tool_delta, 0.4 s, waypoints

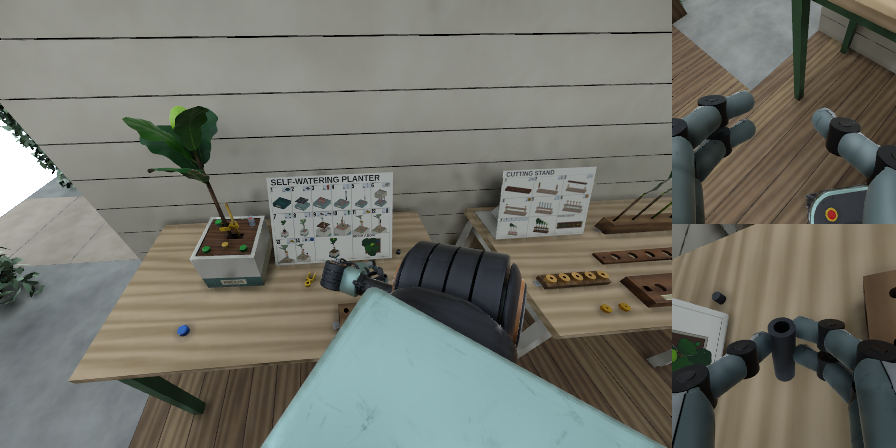R 156 701 474, 68 62 39, 17 38 -91, 12, tips 0 -16 145, 12 13 146, -12 14 146. L -349 646 -138, -60 63 49, 69 11 71, 42, tips 0 30 146, 12 -29 147, -12 -29 146. Base. Head -56 43. Camera 1601, 0 69 73, 100 0 0

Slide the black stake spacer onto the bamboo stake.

R482552446480476541488t500515494i500489496m500489495 L500500500500500500501t500500500i500500500m500500500 B500500500
